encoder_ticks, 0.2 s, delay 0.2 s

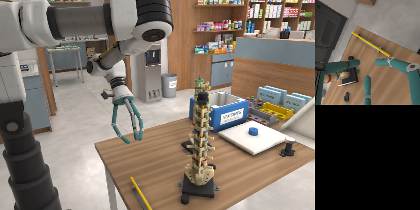R joints 97 28 -124 134 84 -100 20, 369 -220 171, -2 -62 -78, 7 78 -62, 38, tips 0 -25 199, 22 13 200, -22 13 199. Torso joints 407. Base. Camera 111 -860 566, 46 81 -36, 87 -50 -3
3157,2368,634,3568,3004,907,2280,38,0,-25,199,22,13,200,-22,13,199,407,0,0,2048

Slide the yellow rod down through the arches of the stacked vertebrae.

3022,2302,535,3485,2904,917,2330,38,0,-25,199,22,13,200,-22,13,199,409,0,0,2048
